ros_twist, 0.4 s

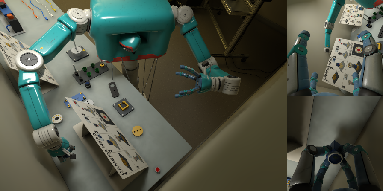R 572 -412 79, 1 0 -100, 3 -100 0, 24, tips 0 -19 122, 19 0 122, 0 19 122, -18 0 122. L 456 124 352, -28 -96 -7, -91 28 -30, 126, tips 0 73 123, 73 0 123, 0 -73 123, -73 0 123. Base. Camera 858 -170 920, -53 19 -83, 22 97 8

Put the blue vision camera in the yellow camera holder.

right_twist: {linear: {x: -0.004, y: 0.007, z: 0.034}, angular: {x: 0.00, y: 0.00, z: 0.00}}
right_gripper: {position: 0.009}
right_thumb: {thumb_x: 0.000, thumb_y: 0.011, thumb_z: -0.005}
right_index: {index_x: -0.013, index_y: 0.000, index_z: -0.010}
right_middle: {middle_x: 0.000, middle_y: -0.010, middle_z: -0.008}
right_ring: {ring_x: 0.013, ring_y: 0.000, ring_z: -0.010}
left_twist: {linear: {x: 0.000, y: 0.000, z: 0.000}, angular: {x: 0.00, y: 0.00, z: 0.00}}
left_gripper: {position: 0.126}
left_thumb: {thumb_x: 0.000, thumb_y: 0.000, thumb_z: 0.000}
left_index: {index_x: 0.000, index_y: 0.000, index_z: 0.000}
left_middle: {middle_x: 0.000, middle_y: 0.000, middle_z: 0.000}
left_ring: {ring_x: 0.000, ring_y: 0.000, ring_z: 0.000}
cmd_vel: {linear: {x: 0.000, y: 0.000}, angular: {z: 0.000}}
